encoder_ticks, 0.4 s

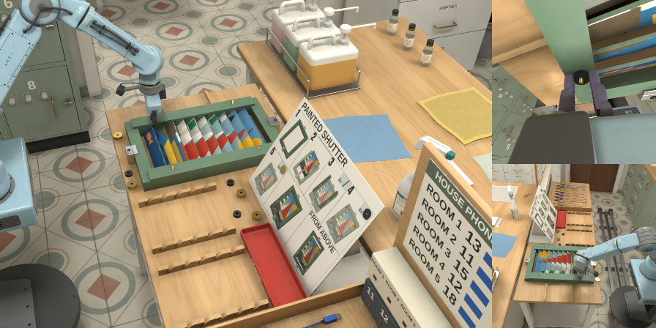R joints -33 43 -32 98 14 57 -21, 580 105 898, -1 0 -100, -12 -99 0, 21. Torso joints 495. Base. Camera 329 -1312 1968, 28 69 -67, 93 -36 2
1677,2534,1682,3164,2209,2694,1809,21,495,0,0,2048

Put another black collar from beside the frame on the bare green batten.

1676,2532,1681,3164,2207,2697,1810,36,495,0,0,2048
